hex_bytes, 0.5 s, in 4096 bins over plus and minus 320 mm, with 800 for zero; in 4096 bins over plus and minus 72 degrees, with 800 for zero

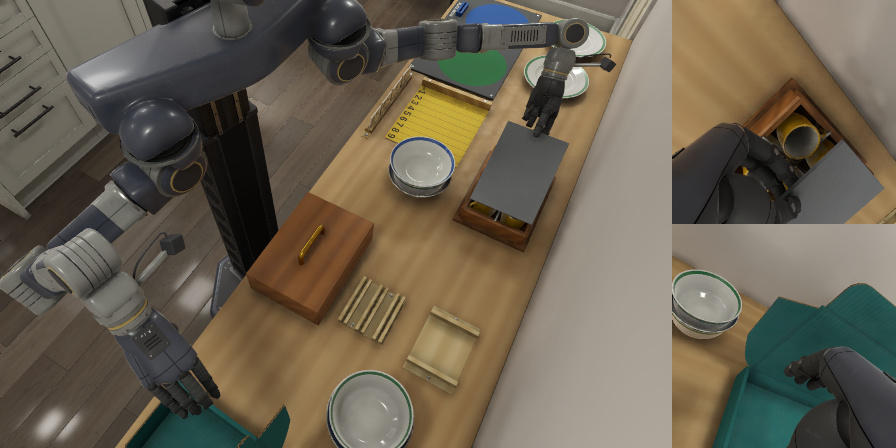R -225 749 217, 0 100 0, 70 0 -72, 96, tips 15 -12 123, 21 106 124, 4 106 125, -13 107 122, -28 104 102. L 486 871 814, -49 26 -84, -27 -95 -13, 0, tips 15 -38 124, 24 -54 124, 6 -51 125, -10 -43 56, -22 -41 51. Base. Camera 1877, 0 84 54, 100 0 0

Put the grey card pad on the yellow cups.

8008008008008008000008008008008008008008008008008008008008008008007ED78F8147B87F9800FFF800800800800800800800800800800800800800800800800800800
